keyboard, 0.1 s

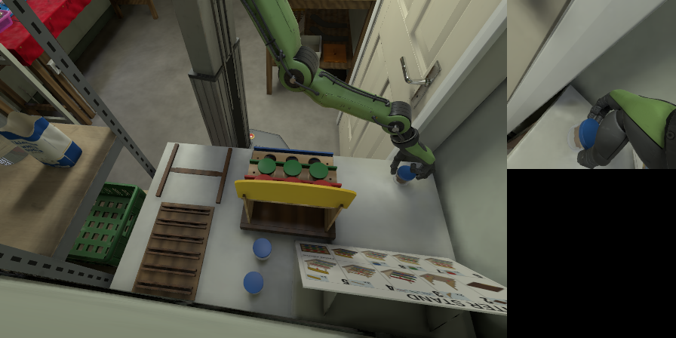R 442 692 391, -5 97 -26, 98 0 -20, 56, tips 15 11 124, 24 82 125, 6 82 125, -10 40 66. Base. Camera 741, -5 85 52, 100 6 0

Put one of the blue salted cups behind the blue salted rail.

> x10
